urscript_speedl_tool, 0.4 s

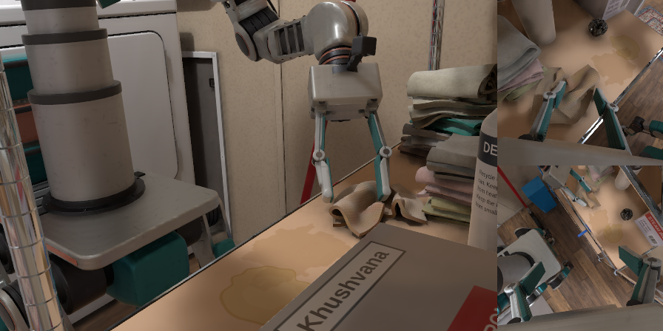R -128 -8 511, 31 94 12, 46 -3 -89, 144. L 128 243 572, -2 74 -67, -100 0 3, 61. Camera 903, -2 34 94, 100 6 0

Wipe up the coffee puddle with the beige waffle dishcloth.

speedl(in_tool([0.000, 0.000, 0.000, 0.00, 0.00, 0.00]), a=5) # right
rq_move(0) # right
speedl(in_tool([0.007, 0.048, -0.116, -0.04, 0.00, 0.05]), a=5) # left
rq_move(129) # left
